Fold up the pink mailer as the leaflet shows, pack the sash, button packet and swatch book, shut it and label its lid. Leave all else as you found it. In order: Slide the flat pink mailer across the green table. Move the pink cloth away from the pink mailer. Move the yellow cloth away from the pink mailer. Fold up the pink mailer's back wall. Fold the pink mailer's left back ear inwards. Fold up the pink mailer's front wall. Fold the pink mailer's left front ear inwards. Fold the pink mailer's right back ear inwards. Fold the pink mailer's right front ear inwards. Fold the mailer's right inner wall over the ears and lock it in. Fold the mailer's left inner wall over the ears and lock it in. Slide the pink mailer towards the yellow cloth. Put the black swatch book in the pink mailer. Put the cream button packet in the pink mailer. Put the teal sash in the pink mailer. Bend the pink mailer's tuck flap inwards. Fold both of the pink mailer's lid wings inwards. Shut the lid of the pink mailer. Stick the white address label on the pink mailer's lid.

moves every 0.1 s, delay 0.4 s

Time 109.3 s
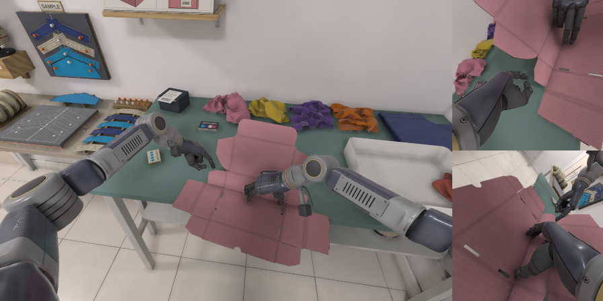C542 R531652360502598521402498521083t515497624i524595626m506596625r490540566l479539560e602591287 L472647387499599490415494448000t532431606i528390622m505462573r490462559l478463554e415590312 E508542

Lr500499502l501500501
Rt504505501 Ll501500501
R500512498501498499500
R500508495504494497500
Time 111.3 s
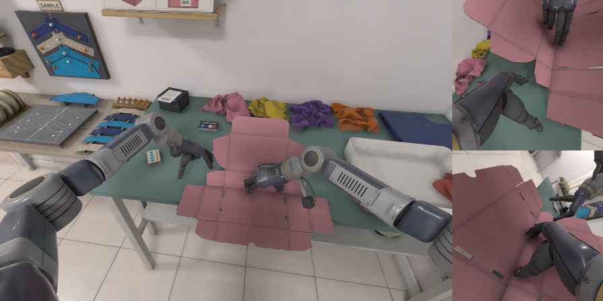C542 R532651369504594534400502505083t515497624i524596625m506596625r490540566l479539560e597591289 L472647386499599490415494448096t515512623i524397625m506393626r490459566l479461560e415590311 E508542

R465497479496482502500
R464498481496481502500
R468499483497483502500
R482499490498491501500
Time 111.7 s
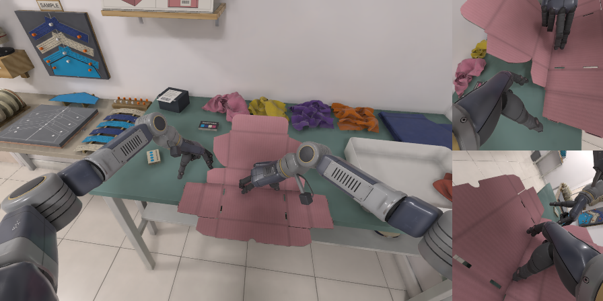C542 R526650367500595532400501496096t515489623i524603625m507606626r490540566l479539560e595591291 L472647386499599490415494448096t515512623i524397625m506393626r490459566l479461560e415590310 E508542

hold
L501499498500500501500
hold
hold
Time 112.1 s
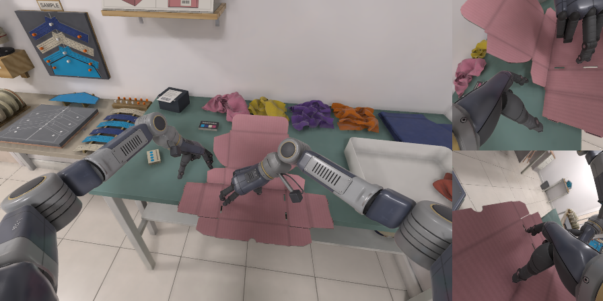C542 R511649359489596526405497469096t515488623i524605624m507607625r490540566l479539560e586591296 L472647386499599490415494448096t515512623i524397625m506393626r490459566l479461560e415590310 E508542

R500500499 Lt501499500i500497499
Lt522489502i500491496m500495499r500500502
Lt551457495i502474486m500483496r499498524l500502507
Lt559427477i502468479m499465486r494464551l495488534
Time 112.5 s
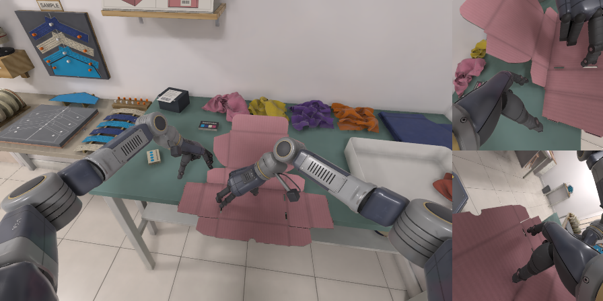C542 R509649358488596525406497467096t515488623i524605624m507607625r490540566l479539560e585591297 L472647386498599490415493448096t515512623i524397625m506393626r490459566l479461560e415590311 E508542

Lt534409457i502470478m498466484r492412540l485451543
Lt495421456m498475485r494404512l481423523
Lm499488491r497431485l484428494
Lt486480487i501497496m500493493l491467488
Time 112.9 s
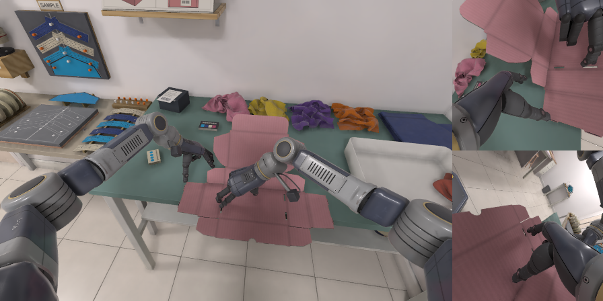C542 R509649358488596525406497467096t515488623i524605624m507607625r490540566l479539560e585591297 L472647386498599490415493448093t551491624i525382619m506383624r490461580l479462564e415590311 E508542

Lt491496500i502501501m500510507l497492494
Lt492507510i502512510m500563520r502533516l500511507
Lt485514516i502522516m501604492r506585506l510551510
Lt478520515i501525516m501594451r507600465l519576482
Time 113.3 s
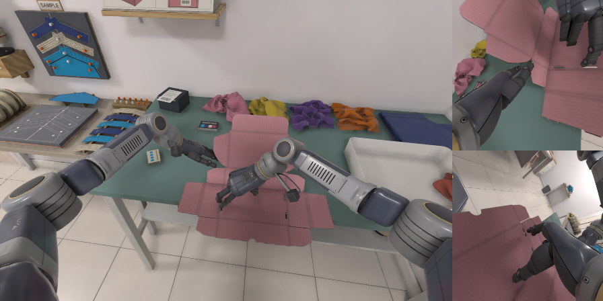C542 R509649358488596525406497467096t515488623i524605624m507607625r490540566l479539560e585591297 L472647386498599490415493448031t563402577i526359600m504351607r483363605l460386593e415590311 E508542

Lt480515509i501517509r505567440l517564458
Lt487510505i501507502r502522449l513530456
Lt495503499i501501499
Lt499502501i501498498m500499494r500499494
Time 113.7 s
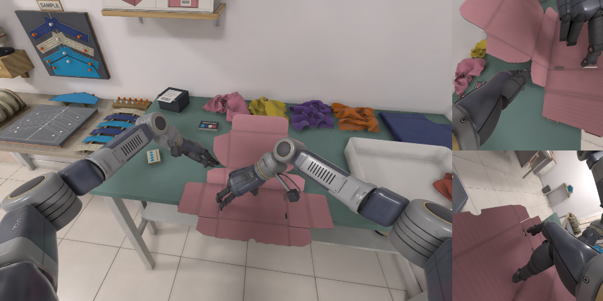C542 R509649358488596525406497467096t515488623i524605624m507607625r490540566l479539560e585591297 L472647386498599490415493448000t550409589i528377616m504433617r487419619l464415604e415590311 E508542

R503500498500499500500 Lt500501500i500497498r500500498l500498496
R510504495500498500500 Lt500501500i500497498
R513508494501498500500 L502501499501501497500i500496498l500499497
R509509495 L506505497504505488500
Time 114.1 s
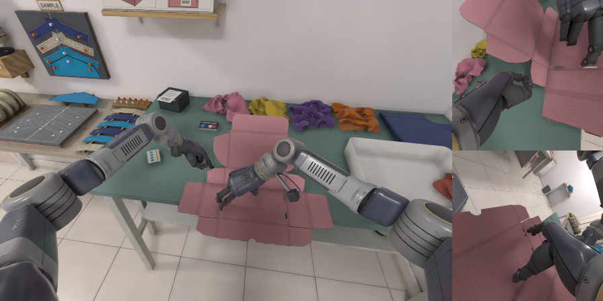C542 R509649358488596525406497467096t515488623i524605624m507607625r490540566l479539560e585591297 L472647386498599490415493448000t533421595i529393624m505461569r490463560l478464559e415590311 E508542

R503510497 L509510495506509479500i501496497
R500510499 L509512495507511476500i501496497
R500510499 L511510496507511478500i501496497
Rt501502501 L519504496506510483500i500496497
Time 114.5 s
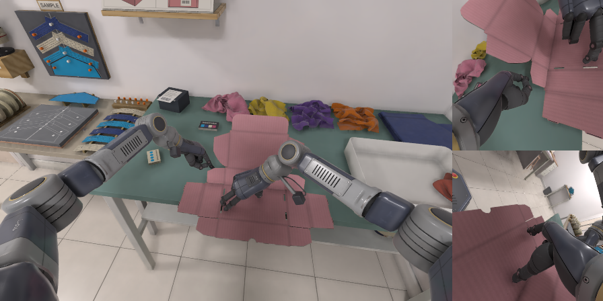C542 R513651357488596525406497465096t515488623i524605624m507607625r490540566l479539560e587592295 L473647386502600491414497449000t533422595i528394624m505460564r490462558l478462555e415590310 E508542

R501510500 L524499495504508490500i501496497
R501510500502500501500i501501500e501503498 L518496493500507500500t500501502i501495496
R501510499506500502500t502503501 L510493490496508507500t500502503i502495496
R502510498509500504500 L506491490494511511500i502496496e507477517
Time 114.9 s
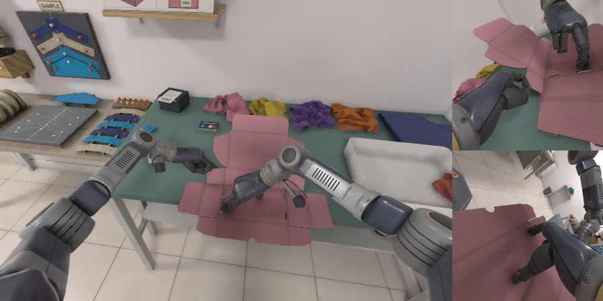C542 R513653357487596525406497465096t514486622i523605624m507607625r490540566l479539560e587594295 L479651385535594498412532465000t533421593i528394624m505460564r490463558l478462555e419603306 E508542

R502510497512500505500t502504501 L507489491495513513500t500502503i502497496
R502510498515500506500 L509489492498515516500i502500498
R502510497516499508500t504504502i502500500 L511492491500515516500t499500500i502497497
R501511497517499508500 L511496488498509510500t500499498i503494497
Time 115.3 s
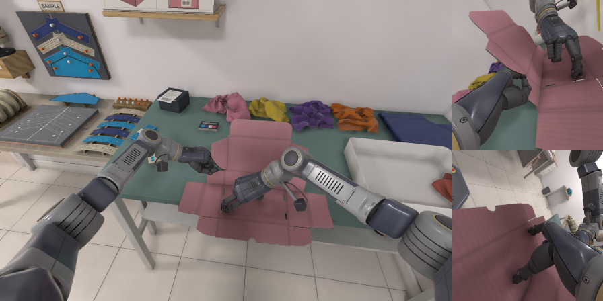C542 R513653357485594531406496465096t514486622i523606624m507607625r490540566l479539560e589595294 L485649382534594492408531475000t533421593i528391621m505460564r490463558l478462555e423602309 E508542

R501510498517500508500t506505502 L510500485496503505500i502499501
R500510498515500507500t507505502i503499500e500526473 L508504485495500502500i502502502
R500509499513500506500t508506502i504499500e497521478 L506506487494499501500i502504503
R499509500510499504500t509506502 L504507489496499501500i502503502
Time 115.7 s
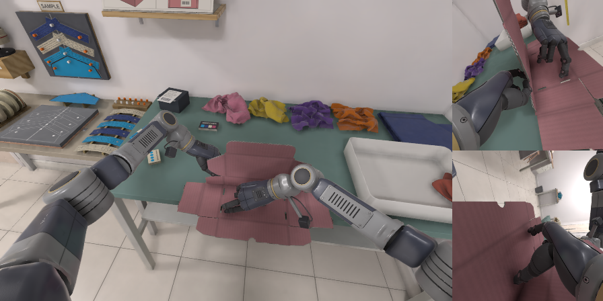C542 R514653356475582551407495464096t512486622i522607624m507607625r490540566l479539560e595602284 L488645378511598484401510493000t532423597i529389618m505460564r490463558l478462555e428592316 E508542

R500509500508500503500i504499500 L502507491i502502502
R500509500506500503500t510507502 L500509492i502503502
R499508501504500502500i505499500 L500509493i503501501
R499508501t511508502i505499500 Li503504501
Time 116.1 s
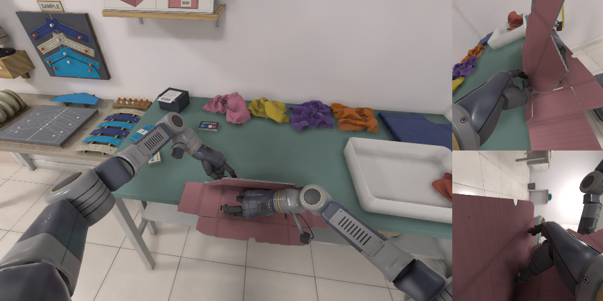C542 R514654356468566568407493463096t511486622i522606624m507607625r490540566l479539560e597613272 L491646372508597477401507492000t533422594i528388619m505460564r490463558l478462555e429592316 E508542

Rt512508502 L501506496i503505502
Ri505498500 Li504505502
Rt513505501
Rt513503501i506498501 Li504506502
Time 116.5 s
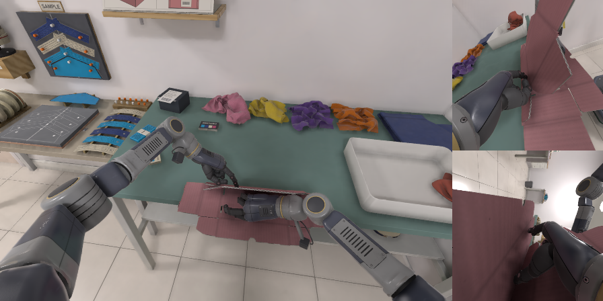C542 R514654356465558574408493462096t512486622i522606624m507607625r490540566l479539560e596618267 L491648370510597477401508491000t533422594i528387620m505460564r490463558l478462555e427595315 E508542

hold
Rt514503500i506497500
Rt513503500 Li505507502
Ri505496501
Rt511503501i505495502 Li505507503
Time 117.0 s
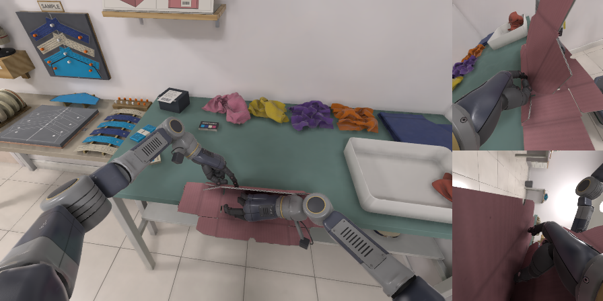C542 R514653356465558574408493462096t513488623i523607624m507607625r490540566l479539560e596618266 L491648370510597477401508490000t533422594i528388621m505460564r490463558l478462555e427595315 E508542

Rt510503501i505493503 Li505507503
Rt506503501i505494502
Rt507503501i505494502
Rt504504501
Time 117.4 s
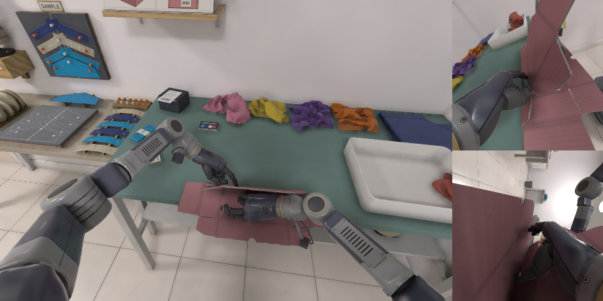C542 R514653356465558574408493461096t513488622i524608623m507607625r490540566l479539560e595618266 L491648370510597477401508490000t533422594i528389621m505460564r490463558l478462555e427595315 E508542

Rt507504501i506494502
Rt505504501
Ri506493502
Rt508503501
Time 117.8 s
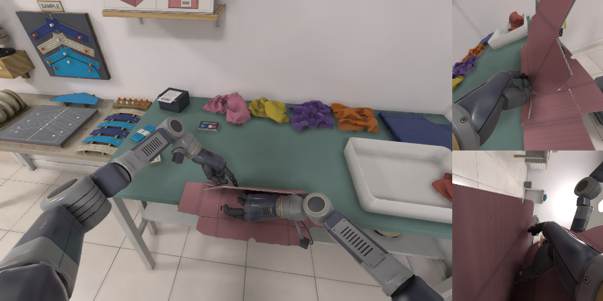C542 R514654356464558573408492461096t511488622i523607624m507607625r490540566l479539560e595618266 L491648370510597477401508490000t533422594i529389621m505460564r490463558l478462555e427595314 E508542

Li505507502
hold
Rt506504501
Rt507503501i507492502
Rt508503501 Li505507501
hold
Li505508502
Ri507490503 Li505509502
Ri506488503
Ri506487504 Li505509503
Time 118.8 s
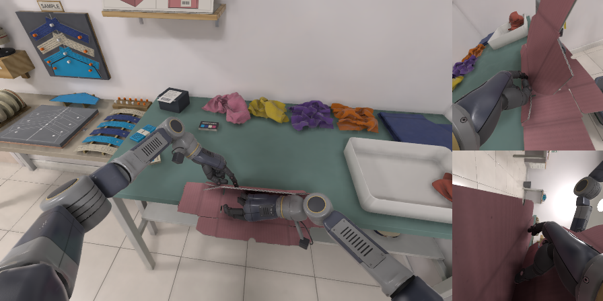C542 R514654356464558573408491461096t511488621i523607623m507607625r490540566l479539560e595618266 L491648370510597477401508490000t533422594i529389621m505460564r490463558l478462555e427595314 E508542

Ri506485504 Li505508503
Ri506484504
Li504509503
hold
Li504510503
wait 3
R501508501499501496500 L499502499i504510503
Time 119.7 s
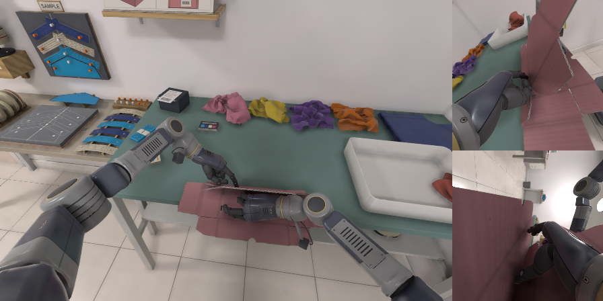C542 R513653356463558573408491461096t511488621i524605624m507607625r490540566l479539560e595619266 L492648370510597477401508490000t533422594i529389621m505460564r490463558l478462555e427595314 E508542

R501507502496501495500 L500498503
R500506503490500492500 L500494508501502502500
R500506504484500489500 L500493511502500502500
R500506504481500488500 L500494513503499502500
R500507504480500488500e493468539 L500495514503498501500i502505501
R500507503480500488500i505486503e488470537 L498498514504496501500i499503501
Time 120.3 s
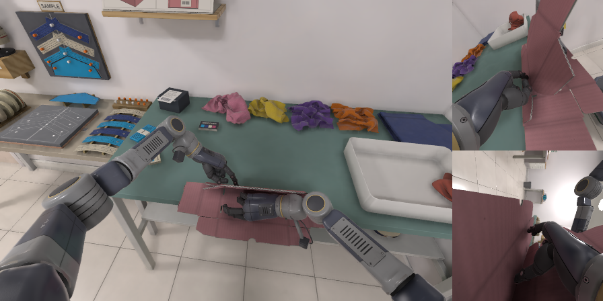C542 R513653356464561571408491462096t512488621i524605624m507607625r490540566l479539560e596617267 L492647371510597477401507490000t533422594i530391622m505460564r490463558l478462555e428594315 E508542

R500508503481500488500e482474533 L496501513505495501500i498502501e498496501
R501508503482500489500t504504501 L492504512504492501500i497501501e493498499
R501507502483500490500t503511504i502486503m500495500 L487506511503490502500i498496499
R501498501487500492500t502510504i499490502 L486505506502489503500i498492498
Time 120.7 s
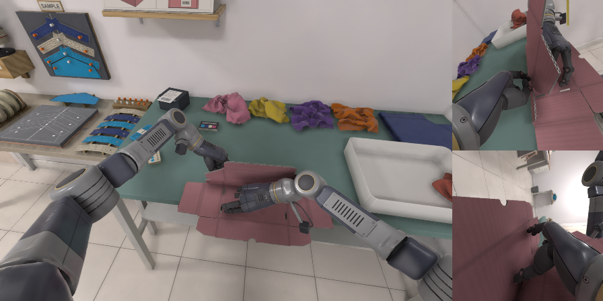C542 R513653357473581552407493463096t513488621i524605625m507607625r490540566l479539560e596604282 L492644377508598480401506489000t533422594i533398623m505460564r490463558l478462555e431591318 E508542

R505489500492502494500t502510503i498492501m500494500 L488501502501490503500i498492497
R522489502496513496500t501505501m500494500 L489500499501491503500i499495498
R538493503499526498500i499501499m500494500e534494481 L489499498501491504500
R547497504500532499500t500514502i499494501m500491501r500500499l500500499e539494475 L490499498501490504500
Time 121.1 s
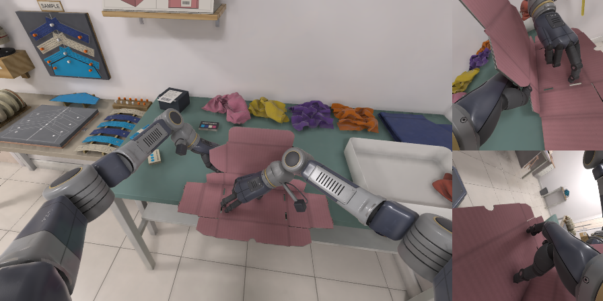C542 R513653357484595527406495465096t513488621i526603625m507606625r490540566l479539560e588595294 L489646382508599486403505478000t533422594i530398624m505460564r490463558l478462555e428590317 E508542

R545498504499531499500t500501500i500501499m500499500r499500500 L490499499501490503500
R527505503499519500500t500498499m500501500 L488501499500491503500
R508512501500506500500m500502500 L487501500500491504500
R500515500t500496499i500502500l501500501 L488501500500490504500
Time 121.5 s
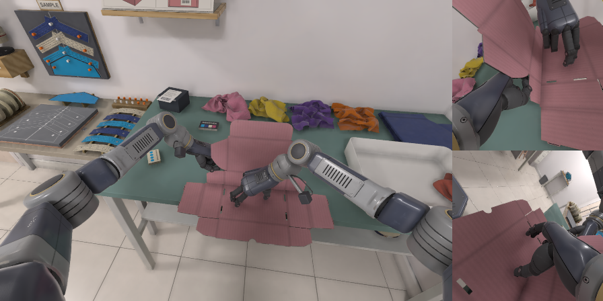C542 R522650358495598521401498485084t515498625i524595626m506598625r490540566l479539560e594590292 L483646383505599488407500463000t533422594i529391621m505460564r490463558l478462555e421591313 E508542

R499513499r501500500 L489500499500491503500
R500513498 L494500499501495502500
R501513499 L498501501
hold
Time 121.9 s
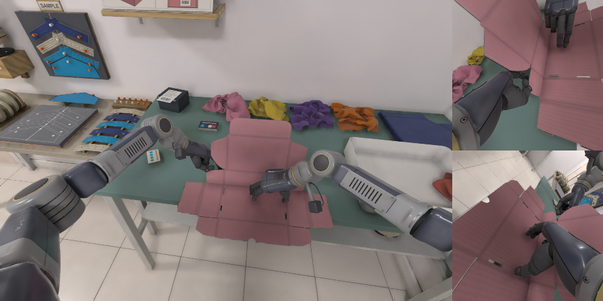C542 R535652360501598521401498515082t515499624i524596625m506596625r490540566l478539559e602591285 L478647383501599489413496450000t533422594i529390621m505460564r490463558l478462555e415591311 E508542

R501513500t502501501i502502500
Rt502501501
Rt502501501i502503500
Lt500501502
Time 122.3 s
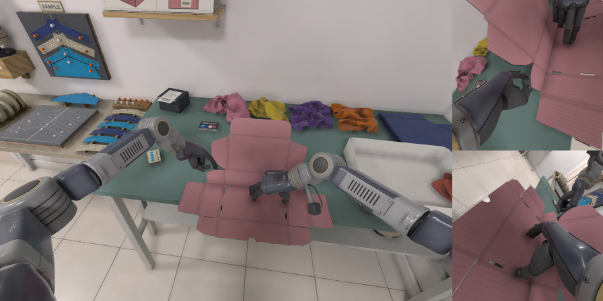C542 R535652361501598521401497515083t513497624i522595626m506596625r490540566l479539560e602592286 L475647384499600490418493443000t533422594i529390621m505460564r490463558l478462555e413591310 E508542

Lt499515515i498501501m500502512r500500501
Rt502501500i502504499 Lt494544530i497502502m500490540r500500502l500500501
Lt489572529i495504503m500459557r500498505l501499502
Lt487571518m501435547r500499504l501500503
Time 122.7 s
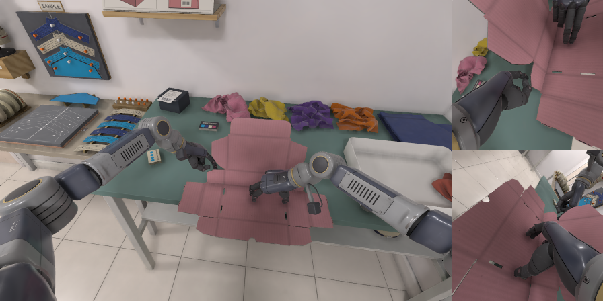C542 R535652361501598521401497515083t514497625i523594626m506596625r491540566l479539560e602592286 L475647384499600490418493443000t533422594i529390621m505460564r490463558l478462555e413591310 E508542

Lt487553501m501442523l501500502
Ri502504500 Lt491528495m500470503r500500502
Lt495513497m500488499l500499501
Ri502505500 Lm500496500r500499501
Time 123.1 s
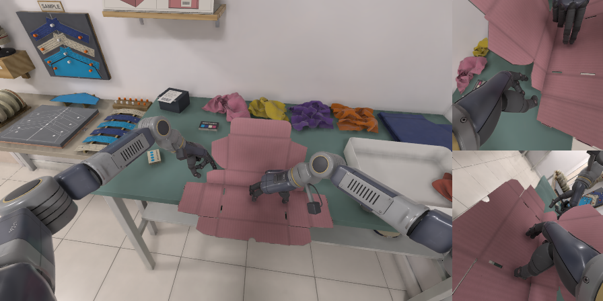C542 R535652361501598521401498516083t515497624i524595625m506596625r491540566l479539560e602592286 L475647384499600490418493443040t526472626i525392624m506441614r490462562l478462556e413591310 E508542

Rt502501500i502505499 Lr500499501
Lr500499501l500499501
L501502499t500489501i500508501m500510500r500499502
L502504498499499499500i500512501m500512500
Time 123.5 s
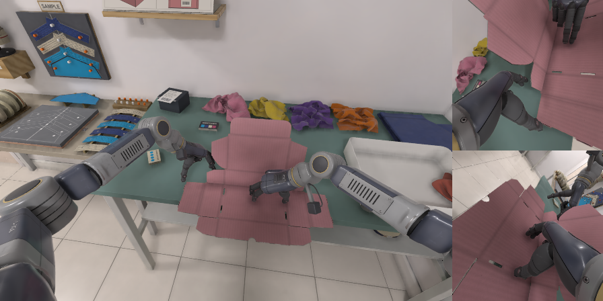C542 R535652361501598521401498515083t515498624i524595626m506596625r491540566l479539560e602592286 L475647384499600490418493443096t515512623i524394624m506395625r490461564l479462558e413591310 E508542

Rt502501501i501505499 L502506498499499498500t500493501i500506501m500511500
L502507498500500498500t500496500i500504500e500502499
L503507498t500495501
L503507497500500499500t501484501i500508501m500505500r500500498l501500499
L500504490500502498500t500498500i500499500m500501500r500500499l501500500
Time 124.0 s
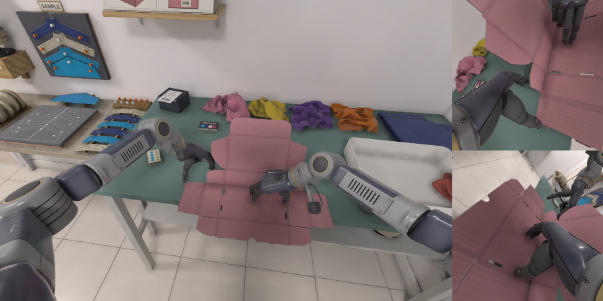C542 R535652361501598521401498516083t515498624i524596625m506596625r491540566l479539560e602592286 L475647383500599489418493442087t515504624i524402626m506402625r490460566l478461559e413591310 E508542

Ri501502500 L494497479501504497500t501488500i500505500m500507499r500500498l501500499
L492493475504509495500t500508499i500498499m500498500r500500501l500500501
L497493477507516494500
Ri501501500 L504494483510520494500e492511486
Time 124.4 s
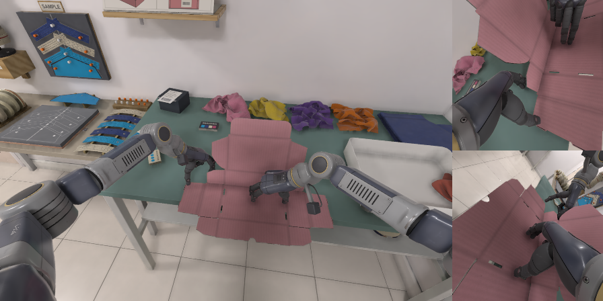C542 R535653361502598521401498515084t515497625i524597625m506596625r491540566l479539560e602592286 L476651382502599489418495442075t515497625i524407626m506407625r490460566l478461559e413593309 E508542

L509495488514522495500i501498500e496510490
L512497492516522496500t500501500e501511493
Rt503502500i501501500 L515499495518522499500e504510496
L518501496521519501500e503510495
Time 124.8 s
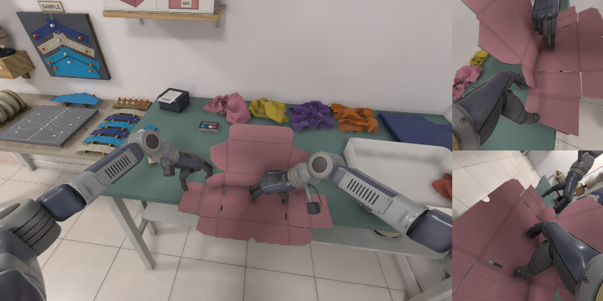C542 R535653361502598521401498515084t515497625i524597625m506596625r491540566l479539560e602592286 L474649373507600495411504455073t515496625i523408626m506408625r490460566l479461559e406598301 E508542

Ri501500500 L522502496524514501500i501499499e501513490
L525504497524508502500i500500499
L529506500523502504500i500501500m501498500
Ri500499501 L529507505518499505500
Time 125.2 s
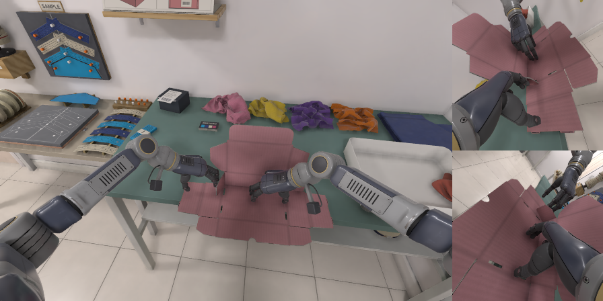C542 R535652361501598521401498515084t515497625i524597625m506596625r491540566l479539560e602591286 L479647370514598516402516489078t515500624i524406626m506407625r490460566l479461560e406602298 E508542

Rt503503501 L525507510509497505500m501498500
L516506510503497504500m500497500
L506503506
Ri500499500
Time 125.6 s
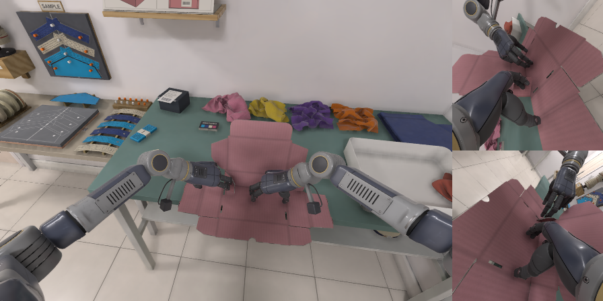C542 R535652361501598521401498515085t515497624i524597625m506596625r491540566l479539560e602592286 L490648370514587547401512507077t515500624i524406625m506408625r490460566l479461560e407608294 E508542

Ri500498500
L500500500
Rt504504501i501498500
hold
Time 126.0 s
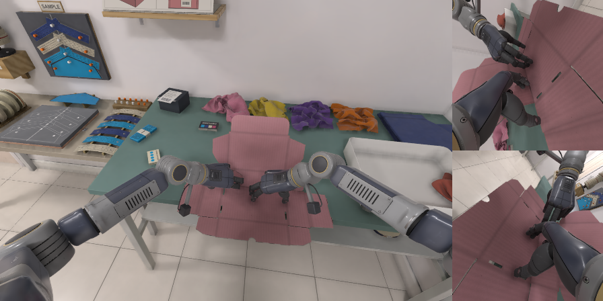C542 R534652361501598521401498515084t515497624i524597626m506596625r491540566l479539560e602592286 L497650374508583555400506505078t515500624i524407625m507406625r490460566l479461560e411608298 E508542

Lm499500500
L493498497498501499500
Ri501497501 L480494491493503495500m499501499
L471492490486502494500e484496490
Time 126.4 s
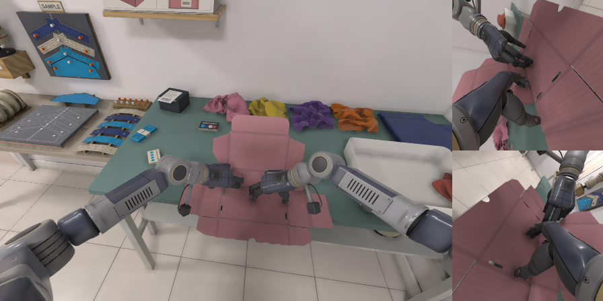C542 R534652361501598521401498515084t515497624i524597625m506596625r491540566l479539560e602592286 L497650374508583555400506505078t515500624i524407625m507405625r490460566l479461560e411608298 E508542

Rt504505500 L470494495480498495500e489489500
L473496501476494496500m500500501e495487507
L477498503476490497500e499487510
Ri500496501 L482498504478487499500
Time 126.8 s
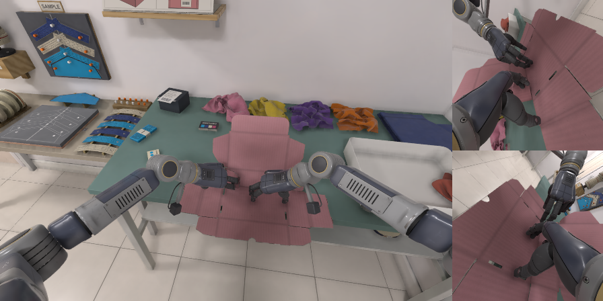C542 R534652361501598521401498515084t515497624i524597625m506596625r491540566l479539560e602591286 L491648371513586549401511507078t515500624i524407625m506406625r490460566l479461560e408608295 E508542

L485499505480483500500
L492500496489488501500t500492500i500508500m501508500
Ri500495500 L501499480505502504500t500488500i500512500m501512500
Rt503506502 L508499468515511507500i500512500m500512500e483504480
